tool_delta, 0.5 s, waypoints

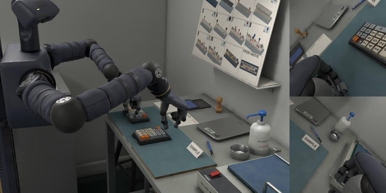R 94 570 1194, -7 100 -4, 90 8 43, 11, tips 15 28 124, 15 66 126, 6 43 74, -10 41 66, -21 39 60. L -57 726 1636, -7 100 -1, -99 -7 -10, 5, tips 15 -33 125, 15 -61 125, 6 -44 73, -10 -40 65, -21 -39 58. Base. Camera 793, 0 36 93, 100 -1 0

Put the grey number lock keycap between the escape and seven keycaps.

R500500500t500500500i500499500m500500500r499500500l500499499 L545459498500508405496t500497499i500502500m500501500r500500501l500500500 B500500500
